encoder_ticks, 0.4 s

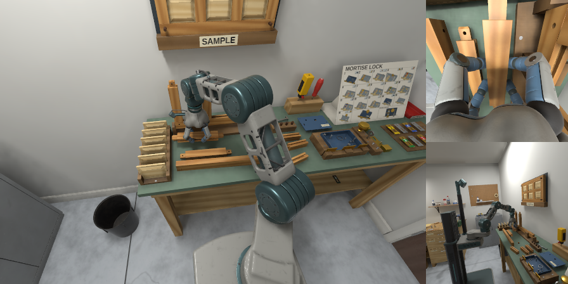R joints 24 -50 37 81 0 62 75, 620 133 21, 0 0 -100, 66 -75 0, 52, tips 0 -35 156, 36 0 156, 0 36 157, -36 0 156. Torso joints 556. Base. Head -9 49. Camera 17 151 656, 65 -10 -75, -15 -99 0
2321,1476,2468,2972,2051,2753,2902,52,0,-35,156,36,0,156,0,36,157,-36,0,156,556,0,0,2048,1951,2601

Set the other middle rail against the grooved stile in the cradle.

2329,1459,2450,2986,2071,2744,2869,38,0,-13,146,2,0,139,0,1,140,-2,0,140,556,0,0,2048,1950,2601
